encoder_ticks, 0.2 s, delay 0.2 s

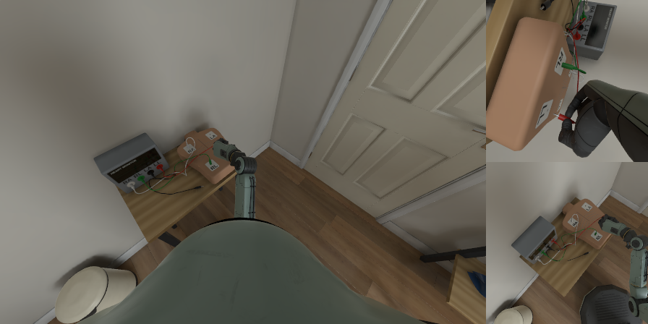R joints 3 5 116 37 -61 -107, 683 65 123, 89 -15 -42, 17 99 0, 0, tips 23 44 128, 25 67 131, 8 54 75, -14 52 67. Torso joints 557. Base. Camera 104 -2 749, 60 -2 -80, -3 -100 0
2088,2110,3373,2465,1356,832,0,23,44,128,25,67,131,8,54,75,-14,52,67,557,0,0,2048

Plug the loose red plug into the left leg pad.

2086,2106,3364,2470,1371,820,0,24,56,123,27,55,125,8,54,75,-14,52,67,557,0,0,2048
